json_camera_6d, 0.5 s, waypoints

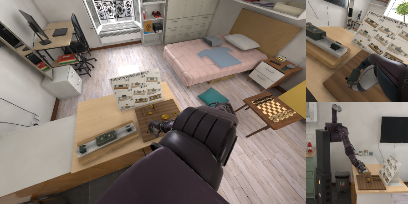R -16 201 742, -33 68 65, -51 -71 49, 20, tips 12 16 105, 12 61 105, 5 37 53, -8 35 48, -18 34 43. Base. Head -48 55. Camera 810, 0 -57 -82
{"arm": {"position": [-0.016, 0.201, 0.742], "rotation": [-0.794, 0.175, -0.582, -0.513, -0.707, 0.486], "gripper": 0.020, "thumb": [0.012, 0.016, 0.105], "index": [0.012, 0.061, 0.105], "middle": [0.005, 0.037, 0.053], "ring": [-0.008, 0.035, 0.048], "little": [-0.018, 0.034, 0.043]}, "base": [0.000, 0.000, 0.000], "head": [-0.837, 0.959]}

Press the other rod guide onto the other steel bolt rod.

{"arm": {"position": [-0.159, 0.158, 0.707], "rotation": [-0.812, 0.152, -0.564, -0.484, -0.715, 0.504], "gripper": 0.005, "thumb": [0.014, 0.036, 0.100], "index": [0.015, 0.041, 0.100], "middle": [0.005, 0.038, 0.053], "ring": [-0.009, 0.036, 0.046], "little": [-0.018, 0.035, 0.042]}, "base": [0.000, 0.000, 0.000], "head": [-0.836, 0.959]}
